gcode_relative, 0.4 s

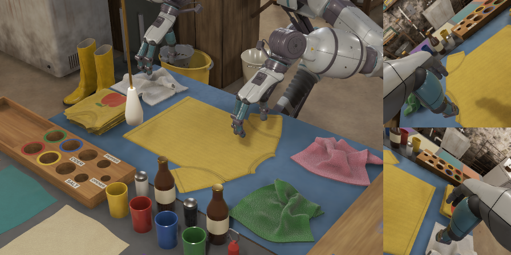R 740 125 965, -1 0 -100, 100 8 -1, 87, tips 22 7 154, 30 113 155, 6 114 154. L 717 554 928, -1 0 -100, -100 -8 1, 88, tips 22 -5 154, 30 -112 155, 6 -113 155. Base. Camera 1670 1528 1805, -50 -67 -55, -79 62 -3

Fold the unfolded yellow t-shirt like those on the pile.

T1 G91 G1 X37.6 Y21.7 Z-10.1 A-0.1 B-0.3 C1.0 S80.4
T1 M100 (thumb) 0.0 -6.0 -1.2
T1 M100 (index) 0.0 3.0 -0.9
T1 M100 (middle) 0.1 -0.1 0.0
T2 G91 G1 X44.5 Y-5.4 Z-1.1 A-0.1 B0.1 C1.1 S81.7
T2 M100 (thumb) -0.1 8.3 -1.4
T2 M100 (index) 0.0 -5.8 -0.6
T2 M100 (middle) 0.0 -0.5 0.0
